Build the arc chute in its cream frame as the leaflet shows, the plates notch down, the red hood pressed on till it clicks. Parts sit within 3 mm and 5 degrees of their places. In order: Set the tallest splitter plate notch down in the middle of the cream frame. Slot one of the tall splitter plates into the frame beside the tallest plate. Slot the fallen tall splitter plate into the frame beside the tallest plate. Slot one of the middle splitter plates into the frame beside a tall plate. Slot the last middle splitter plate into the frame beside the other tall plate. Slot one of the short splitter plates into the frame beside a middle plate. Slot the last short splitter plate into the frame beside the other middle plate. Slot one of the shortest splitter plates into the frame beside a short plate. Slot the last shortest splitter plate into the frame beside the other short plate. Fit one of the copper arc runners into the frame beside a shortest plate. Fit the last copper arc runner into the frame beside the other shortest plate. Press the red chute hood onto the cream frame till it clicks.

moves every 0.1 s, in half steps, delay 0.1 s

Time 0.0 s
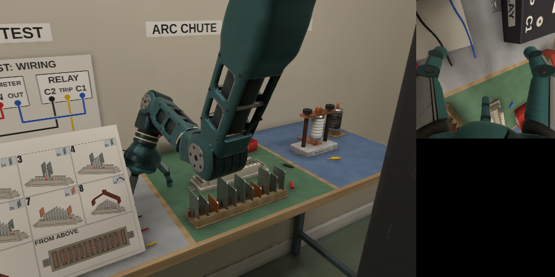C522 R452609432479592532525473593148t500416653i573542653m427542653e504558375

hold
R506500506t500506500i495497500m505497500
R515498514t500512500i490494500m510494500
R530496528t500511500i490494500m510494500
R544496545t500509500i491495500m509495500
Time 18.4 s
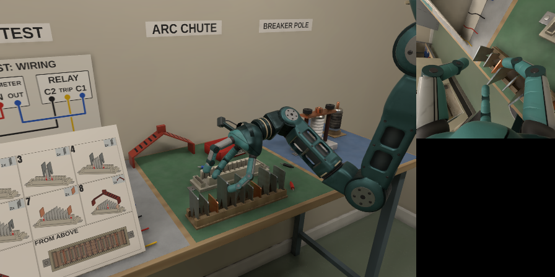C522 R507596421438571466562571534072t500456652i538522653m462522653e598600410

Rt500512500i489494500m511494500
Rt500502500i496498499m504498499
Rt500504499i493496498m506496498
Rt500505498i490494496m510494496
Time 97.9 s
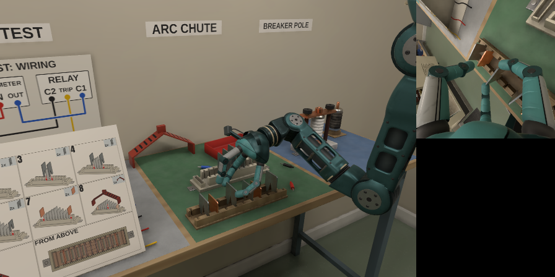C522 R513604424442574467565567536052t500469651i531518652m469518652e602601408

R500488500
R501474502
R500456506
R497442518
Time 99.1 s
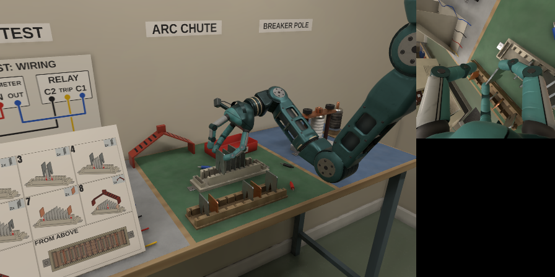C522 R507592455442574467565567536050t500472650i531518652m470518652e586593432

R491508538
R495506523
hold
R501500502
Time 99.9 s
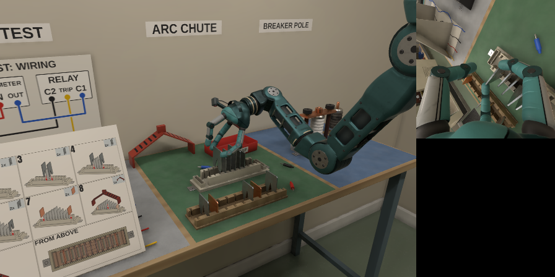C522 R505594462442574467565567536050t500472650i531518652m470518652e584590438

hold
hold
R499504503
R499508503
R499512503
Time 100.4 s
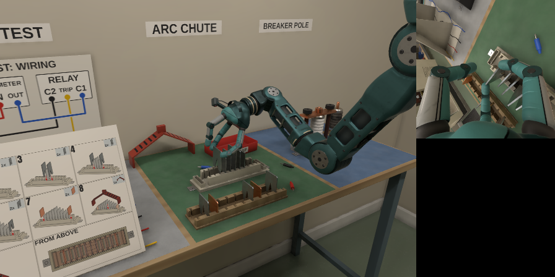C522 R505594462442574467565567536050t500472650i531518652m470518652e584590438

R500516500
R502520499
R502524499
R500524500
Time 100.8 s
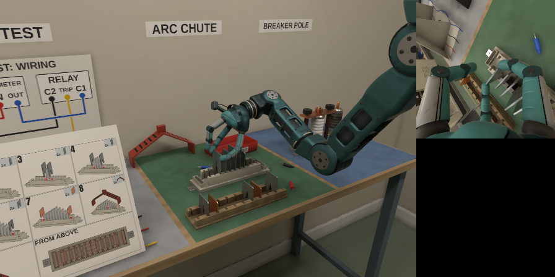C522 R505597463442574467565567536050t500472650i531518652m470518652e584590437

R500520500
R500514500
R500510500
R500506500
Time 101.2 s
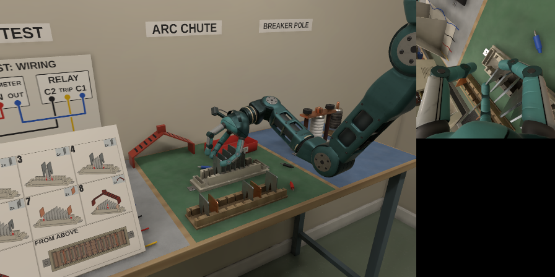C522 R505602463442574467565567536050t500472650i531518652m470518652e585591436

hold
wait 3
Rt500497501i493496499m506497499
Rt500492502i499499500m501500500
Rt500489502i503502500m496502500
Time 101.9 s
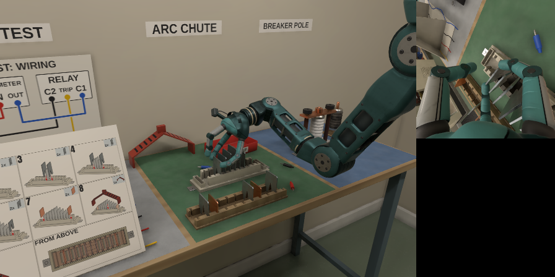C522 R505603463442574467565567536050t500472650i532518652m469518652e585591436

Rt500491501i503502500m496502500
Ri503502501m496502501
Rt500497500
R500490500t500495500i504502500m496502500
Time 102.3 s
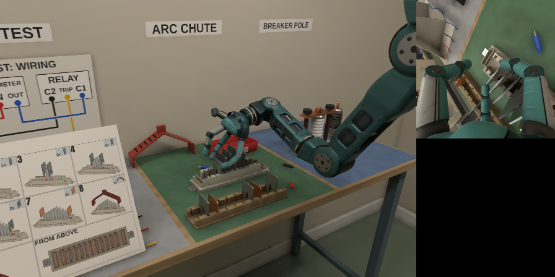C522 R505603463442574467565567536063t500461652i535520652m466520652e585591436

R502478499
R510458493
R522446485
R545448469499500503500
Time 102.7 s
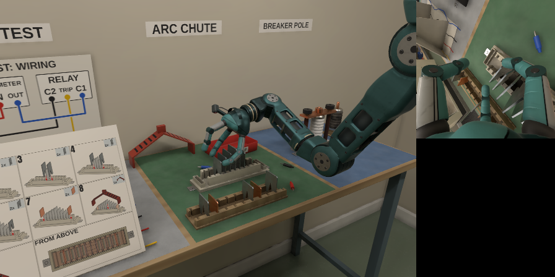C522 R506598462442574467565567536071t500456652i538522652m462522652e585591436

R568460456
R584478448497500503500
R591490448497500503500
R592508452497500505500
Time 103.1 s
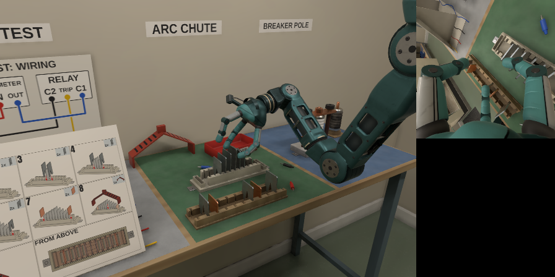C522 R518589454440573467564568535072t500456652i538522652m462522652e592595431

R591522457497498503500
R582534462497498503500
R571542467
R549548476
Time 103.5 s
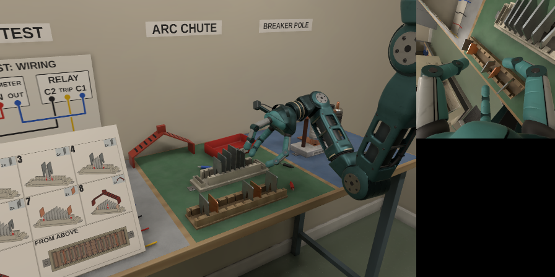C522 R537593445438571466562571534072t500456652i538522652m462522652e602599418

R529548487
R511538494
R504526499
R500514500
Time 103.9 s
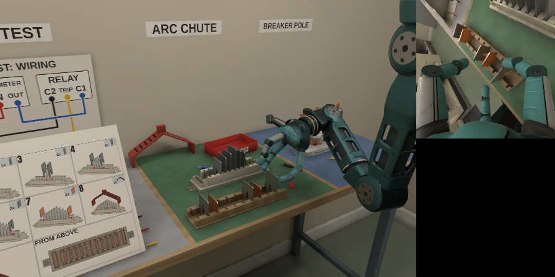C522 R544602441438570466561571534072t500456652i538522652m462522652e606601409

hold
hold
hold
R501500502t500504500i496498500m504498500
R501502502t500510500i491495500m509495500
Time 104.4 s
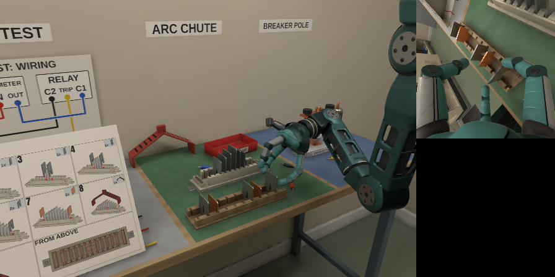C522 R544604441438570465562571534072t500456652i538522652m462522652e606601408

R501502502t500511500i490494500m510494500
Rt500501500i497498500m503498500
Rt500502499i495497498m505497498
Rt500504499i490495497m509495497
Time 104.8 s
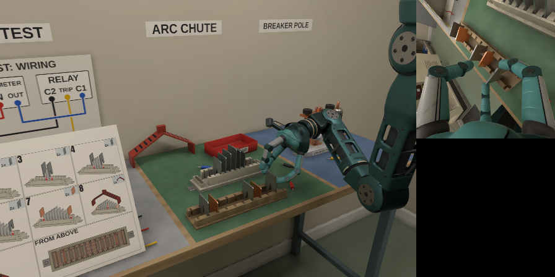C522 R544604441438570465562571534057t500464652i533519653m468518653e606601408

Rt500507499i490494497m510494497
R500498500t500504499
R500488500t500502499m509495497
R500476500
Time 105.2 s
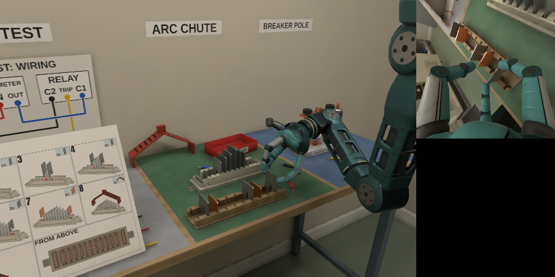C522 R544604441438570465562571534051t500470651i531518652m469518652e606601408

R497458505
R494444514
R481446540
R470458564
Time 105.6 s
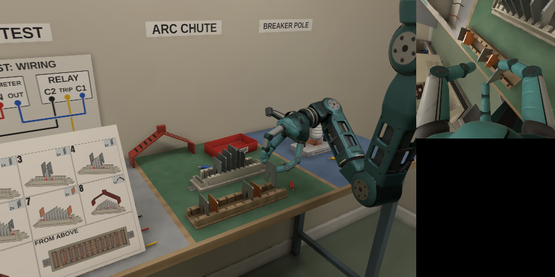C522 R543594444438571466562571534051t500470650i531518652m470518652e605600413

R461476583
R459494590
R461508588
R464514578
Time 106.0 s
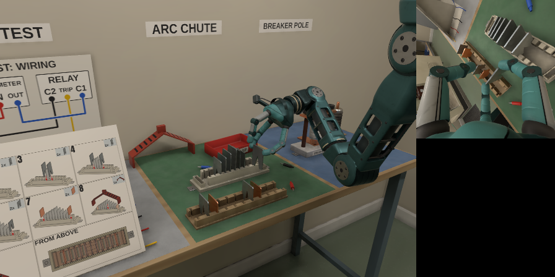C522 R535591461438570465562571534051t500470650i531518652m470518652e599596430

R470512564
R476510551
R486508534
R491506519
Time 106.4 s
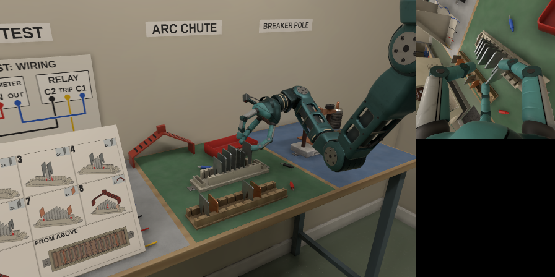C522 R529593474438570465562571534051t500470650i531518652m470518652e595591441

R497502509
hold
hold
hold
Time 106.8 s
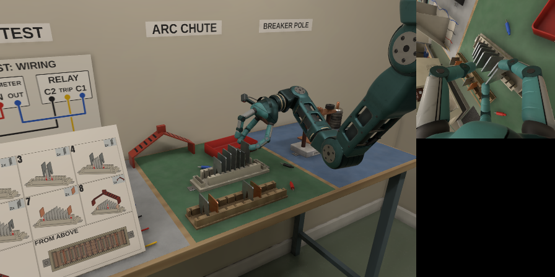C522 R529594476438570465562571534051t500470650i531518652m470518652e594589443

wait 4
R500504500
R500508500
R500512500
R500516500
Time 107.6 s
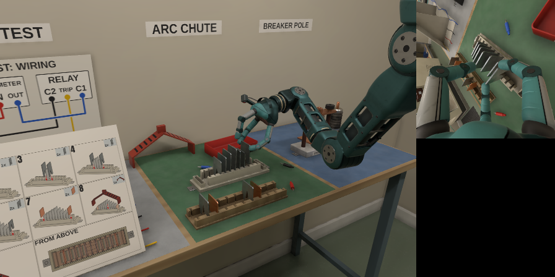C522 R529595476438570465562571534051t500470650i531518652m470518652e594590443

R500520500t500498500i493496498m507496498
R500524500t500496502i496498500m503498500
R500524500t500495502i499499500m500500501
R500520500
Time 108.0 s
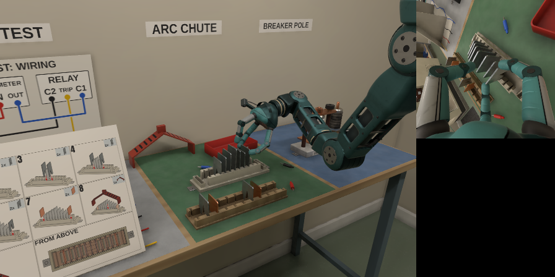C522 R529599476438570465562571534053t500468651i532518652m469518652e595590442

R500514500i498499500
R500510500
Rm503499499
Ri497498500
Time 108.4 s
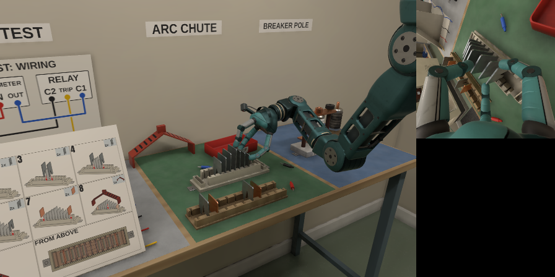C522 R529602476438570465562571534056t500465652i532519653m468519653e595591441

hold
Ri496498499m503498499
Rt500496500i499499499m500500499
Rt500495500i501501499m498501499
Ri502501499m497502499
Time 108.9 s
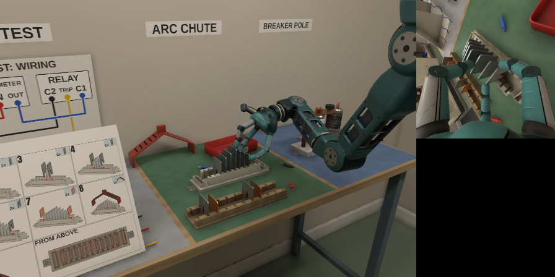C522 R529602476438570465562571534056t500464652i532519653m468518652e595591441

Ri502501499
Rt500497500i503502499m497502500
R500488500t500495500i504503500m496503501
R499474496
